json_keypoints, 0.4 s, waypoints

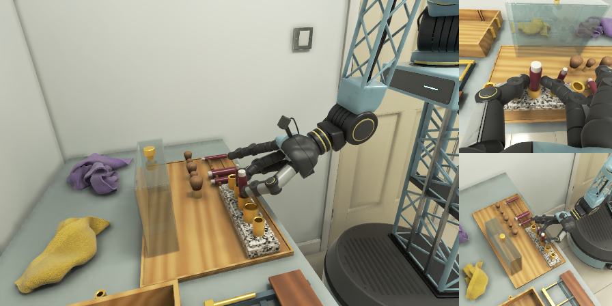R 672 331 99, 87 19 -45, 21 -98 -1, 17, tips 0 -22 175, 30 111 168, 0 19 178, -30 115 165. Base. Camera 697 876 417, 2 -92 -40, -100 -1 -4
{"arm": {"points": [566.9, 307.3, 152.7, 667.7, 348.7, 99.2, 675.5, 312.5, 98.7], "thumb": [0.0, -21.8, 175.5], "index": [30.3, 110.9, 167.6], "middle": [0.0, 18.5, 177.8], "ring": [-30.3, 115.4, 164.9]}, "base": [0.0, 0.0, 0.000]}

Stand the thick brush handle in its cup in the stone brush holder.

{"arm": {"points": [566.6, 307.6, 145.4, 668.9, 341.7, 91.8, 673.6, 320.1, 91.5], "thumb": [0.0, -18.8, 174.7], "index": [30.3, 110.9, 167.7], "middle": [0.0, 14.0, 176.4], "ring": [-30.3, 117.5, 163.6]}, "base": [-0.1, 0.0, 0.000]}
